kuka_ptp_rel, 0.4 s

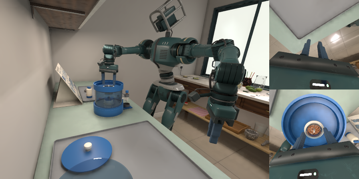R joints 84 7 -83 63 -99 93 13, 545 -11 197, 0 -1 -100, 67 -74 1, 61. L joints 95 61 -121 43 -69 74 -77, 482 614 152, 0 0 -100, -82 -57 0, 25. Torso joints 432. Base. Camera 920 743 407, -59 -75 -28, -79 60 6

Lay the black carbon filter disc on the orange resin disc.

R: PTP_REL {A1 1.45, A2 1.79, A3 0.81, A4 1.66, A5 1.02, A6 1.60, A7 -0.17}
L: PTP_REL {A1 0.07, A2 0.05, A3 -0.02, A4 0.12, A5 -0.06, A6 0.00, A7 0.07}
